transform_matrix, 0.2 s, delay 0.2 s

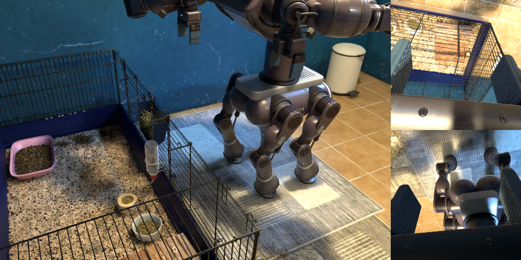R 539 44 884, 0 0 -100, 0 -100 0, 94. L 404 462 890, 2 0 -100, 0 100 0, 94. Camera 1097 1265 1316, -37 -76 -54, -90 43 1
right matrix: 1.000 0.001 0.001 0.539 0.001 -1.000 0.004 0.044 0.001 -0.004 -1.000 0.884; gripper: 0.094
left matrix: -1.000 0.004 0.024 0.404 0.004 1.000 -0.003 0.462 -0.024 -0.003 -1.000 0.890; gripper: 0.094

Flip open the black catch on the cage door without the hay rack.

right matrix: 1.000 0.001 -0.003 0.540 0.001 -1.000 0.001 0.043 -0.003 -0.001 -1.000 0.882
left matrix: -1.000 0.003 0.001 0.401 0.003 1.000 0.001 0.465 -0.001 0.001 -1.000 0.885
